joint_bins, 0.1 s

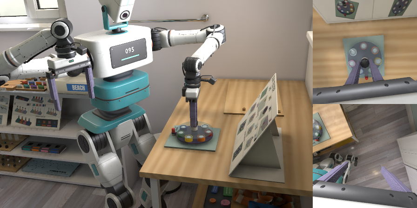R joints 170 83 -131 128 -58 115 -132, 262 -359 304, 0 0 -100, 0 -100 0, 128. L joints 96 31 -103 107 -88 79 -71, 416 105 87, 0 0 -100, 55 -83 0, 33. Torso joints 334. Base. Camera 1287 -889 748, -68 61 -40, 69 72 -7

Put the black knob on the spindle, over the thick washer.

128 128 128 128 128 128 128 255 127 128 129 128 127 129 89 44 128 128 128 128
